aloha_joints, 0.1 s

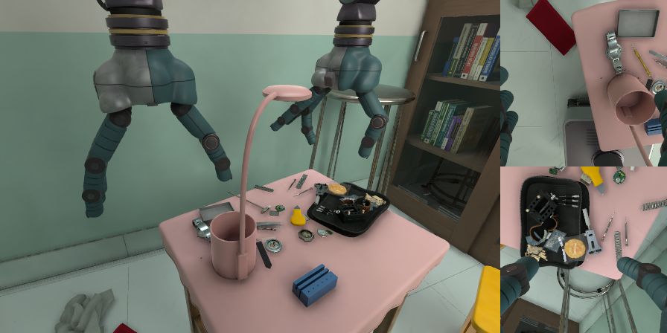R joints 7 58 -7 87 -25 33 -23, 742 -296 188, 1 0 -100, 84 54 1, 114, tips 0 -81 232, 37 164 207, 0 62 234, -37 164 207. L joints -14 60 -20 99 -7 24 100, 680 152 191, 0 0 -100, 0 -100 0, 202, tips 0 120 232, 37 -117 234, 0 -117 234, -37 -117 234. Torso joints 68. Camera 225 159 444, 82 -33 -46, -37 -93 1
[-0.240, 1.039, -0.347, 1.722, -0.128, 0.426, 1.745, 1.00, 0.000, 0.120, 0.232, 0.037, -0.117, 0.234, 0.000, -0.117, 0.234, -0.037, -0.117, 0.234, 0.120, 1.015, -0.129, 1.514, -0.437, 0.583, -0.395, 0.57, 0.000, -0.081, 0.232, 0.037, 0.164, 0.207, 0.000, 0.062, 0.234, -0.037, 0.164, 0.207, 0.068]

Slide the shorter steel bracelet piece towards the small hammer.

[-0.240, 1.040, -0.347, 1.720, -0.128, 0.428, 1.744, 1.00, 0.000, 0.120, 0.232, 0.037, -0.117, 0.234, 0.000, -0.117, 0.234, -0.037, -0.117, 0.234, 0.067, 1.056, -0.179, 1.499, -0.389, 0.537, -0.239, 0.47, 0.000, -0.071, 0.232, 0.037, 0.163, 0.207, 0.000, 0.050, 0.234, -0.037, 0.163, 0.207, 0.068]
